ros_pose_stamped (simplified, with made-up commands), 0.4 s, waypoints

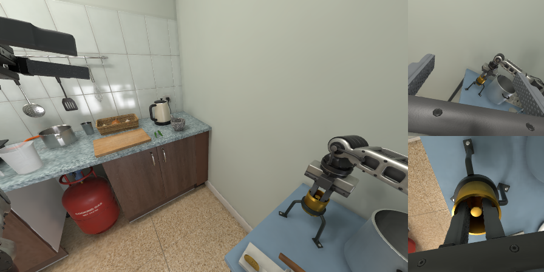R 571 -196 147, 0 0 -100, -53 -85 0, 19. L 255 306 560, 82 -54 -17, -48 -82 29, 110. Base. Camera 123 37 558, 81 36 -47, 40 -91 0
right_pose: {position: {x: 0.5706, y: -0.1955, z: 0.1471}, orientation: {x: 0.962, y: -0.274, z: 0.001, w: 0.001}}
right_gripper: {position: 0.0194}
left_pose: {position: {x: 0.2553, y: 0.3064, z: 0.5603}, orientation: {x: 0.756, y: -0.108, z: 0.584, w: 0.276}}
left_gripper: {position: 0.1100}
base: {forward: 0.0000, left: 0.0000, turn_left: 0.000}

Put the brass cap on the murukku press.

right_pose: {position: {x: 0.5693, y: -0.1950, z: 0.1641}, orientation: {x: 0.962, y: -0.274, z: 0.000, w: 0.002}}
right_gripper: {position: 0.0293}
left_pose: {position: {x: 0.2554, y: 0.3065, z: 0.5602}, orientation: {x: 0.756, y: -0.108, z: 0.584, w: 0.276}}
base: {forward: -0.0001, left: 0.0001, turn_left: 0.000}
